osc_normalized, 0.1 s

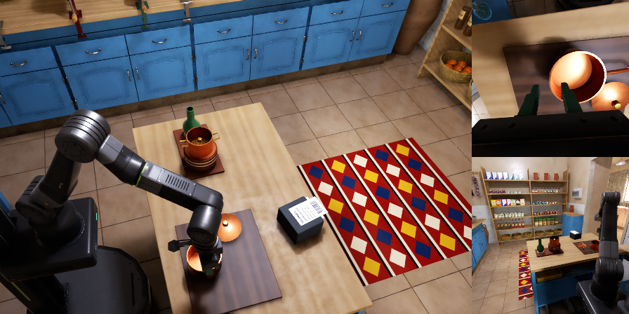R 539 -307 120, 0 0 -100, -6 100 0, 36. Base. Camera 488 -834 1212, 16 64 -75, 98 -22 2

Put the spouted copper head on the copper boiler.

[0.000, -0.003, -0.047, 0.000, 0.000, 0.000, 0.35, 0.000, 0.000, 0.000]
